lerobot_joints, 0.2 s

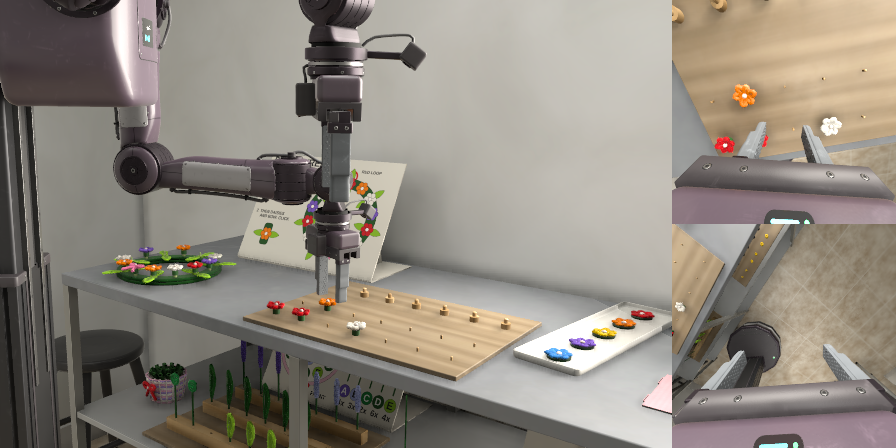R joints -31 120 23 122 -67 16 139, 393 -329 331, 0 0 -100, 0 -100 0, 110. L joints -2 1 -15 93 2 -91 44, 430 131 68, 0 0 -100, 51 -86 0, 50. Torso joints 850. Base. Camera 322 -1132 434, 9 98 -18, 100 -9 1
{"right_j1.pos": -30.6, "right_j2.pos": 120.1, "right_j3.pos": 22.9, "right_j4.pos": 122.2, "right_j5.pos": -66.6, "right_j6.pos": 15.6, "right_j7.pos": 139.3, "right_grip.pos": 100, "left_j1.pos": -2.0, "left_j2.pos": 0.7, "left_j3.pos": -15.1, "left_j4.pos": 93.4, "left_j5.pos": 1.7, "left_j6.pos": -91.3, "left_j7.pos": 44.0, "left_grip.pos": 46, "t1.pos": 850.0, "forward.pos": 0.0, "left.pos": 0.0, "turn_left.pos": 0.0}

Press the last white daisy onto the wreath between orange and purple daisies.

{"right_j1.pos": -30.6, "right_j2.pos": 120.0, "right_j3.pos": 22.9, "right_j4.pos": 122.3, "right_j5.pos": -66.6, "right_j6.pos": 15.6, "right_j7.pos": 139.4, "right_grip.pos": 100, "left_j1.pos": 4.2, "left_j2.pos": -1.5, "left_j3.pos": -19.4, "left_j4.pos": 86.4, "left_j5.pos": -0.3, "left_j6.pos": -90.9, "left_j7.pos": 42.2, "left_grip.pos": 46, "t1.pos": 850.0, "forward.pos": 0.0, "left.pos": 0.0, "turn_left.pos": 0.0}
